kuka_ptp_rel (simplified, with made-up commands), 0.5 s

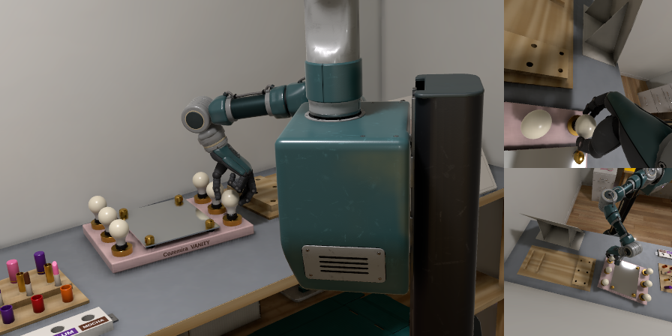R joints 65 83 -73 80 81 -103 160, 385 -573 96, 24 7 -97, -93 -27 -25, 41, tips 15 18 124, 25 75 126, 6 74 126, -10 43 56, -22 42 51. Torso joints 680. Base. Camera -60 856 677, 25 -91 -32, -97 -24 -7

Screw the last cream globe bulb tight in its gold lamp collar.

PTP_REL {A1 -3.08, A2 6.71, A3 -0.08, A4 11.25, A5 -10.80, A6 13.39, A7 -40.05}
GRIP(60.2)
SET_thumb({thumb_x 0.0, thumb_y -7.1, thumb_z 0.0})
SET_index({index_x -0.4, index_y 9.0, index_z -0.4})
SET_middle({middle_x -0.1, middle_y 11.2, middle_z -1.2})
SET_ring({ring_x 0.4, ring_y -1.6, ring_z 7.1})
SET_little({little_x 0.1, little_y -1.2, little_z 5.7})
